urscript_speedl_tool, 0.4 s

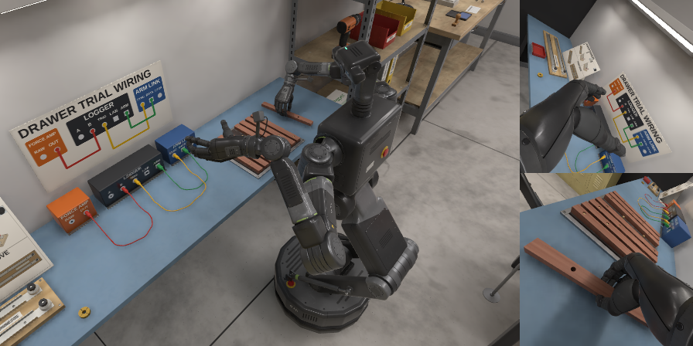R 137 1150 1571, 6 100 -4, -53 0 -85, 22, tips 16 27 124, 21 64 126, 4 64 125, -13 63 122, -28 60 109. L -155 686 843, -57 14 81, 81 -9 58, 96, tips 15 12 123, 21 -106 124, 4 -106 125, -13 -107 122, -28 -104 102. Base. Camera 1994, 0 71 70, 100 0 0

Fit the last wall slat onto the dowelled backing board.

speedl(in_tool([0.005, -0.001, -0.061, 0.00, 0.00, 0.00]), a=5) # right
rq_move(236) # right
set_thumb([0.000, 0.000, 0.000]) # right
set_index([0.000, 0.000, 0.000]) # right
set_middle([0.000, 0.000, 0.000]) # right
set_ring([0.002, -0.003, -0.001]) # right
set_little([0.000, 0.000, 0.000]) # right
speedl(in_tool([0.000, 0.000, 0.000, 0.00, 0.00, 0.00]), a=5) # left
rq_move(0) # left
set_thumb([0.000, 0.000, 0.000]) # left
set_index([0.000, 0.000, 0.000]) # left
set_middle([0.000, 0.000, 0.000]) # left
set_ring([0.000, 0.000, 0.000]) # left
set_little([0.000, 0.000, 0.000]) # left
set_base([0.000, 0.000, 0.000])
